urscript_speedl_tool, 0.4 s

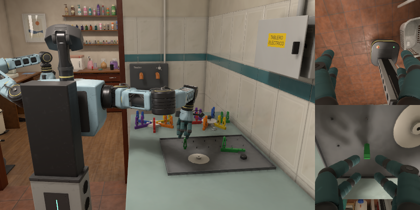R 124 496 1158, -14 99 -2, 10 -1 -99, 25, tips 19 -20 131, 19 21 131, -19 20 131, -19 -20 131. L -657 356 1466, 0 100 0, 100 0 -8, 112, tips 19 66 131, 19 -66 131, -19 -66 131, -19 66 131. Base. Camera 582, 0 28 96, 100 1 0

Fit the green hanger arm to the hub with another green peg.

speedl(in_tool([-0.002, -0.001, 0.037, 0.00, 0.00, 0.00]), a=5) # right
rq_move(223) # right
set_thumb([0.000, 0.018, 0.000]) # right
set_index([0.000, -0.013, 0.000]) # right
set_middle([0.000, -0.012, -0.001]) # right
set_ring([0.000, 0.013, -0.001]) # right
speedl(in_tool([0.000, 0.000, 0.000, 0.00, 0.00, 0.00]), a=5) # left
rq_move(0) # left
set_thumb([0.000, 0.000, 0.000]) # left
set_index([0.000, 0.000, 0.000]) # left
set_middle([0.000, 0.000, 0.000]) # left
set_ring([0.000, 0.000, 0.000]) # left
set_base([0.000, 0.000, 0.000])
